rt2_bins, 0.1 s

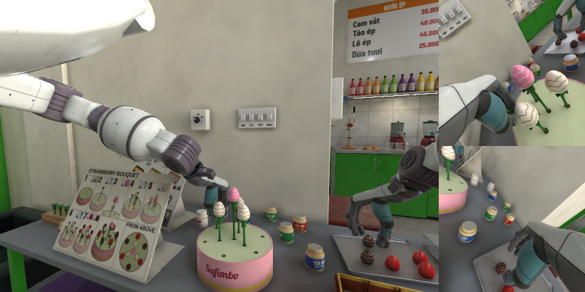R 742 -471 93, 2 0 -100, 79 62 1, 44, tips 21 25 153, 33 90 154, 9 90 155. L 640 -33 130, 7 4 -100, -96 26 -6, 1, tips 21 -47 152, 33 -69 154, 9 -69 154. Base. Camera 34 -296 417, 92 37 -9, 37 -93 -2

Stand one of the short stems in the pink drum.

0 128 128 128 128 128 128 161 128 128 128 128 128 128 128 128 128 128 128 126 128 128 128 255 128 128 128 128 128 128 128 128 128 128 128 128
